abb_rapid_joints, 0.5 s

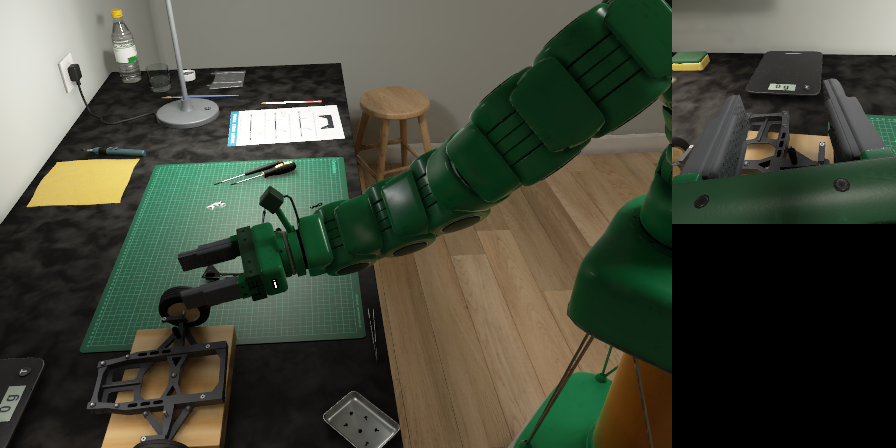R joints -44 14 -29 31 24 -22 -151, 511 636 926, 56 82 -13, 83 -55 12, 60. Camera -42 941 1431, 56 -60 -58, -74 -67 -2
MoveAbsJ [-44.0,14.5,-28.8,31.1,24.3,-22.4,-150.6], vmax, fine, tool0;
g_MoveTo 59.7;

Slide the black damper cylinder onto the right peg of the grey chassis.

MoveAbsJ [-45.9,13.8,-28.2,32.1,23.7,-22.7,-149.3], vmax, fine, tool0;
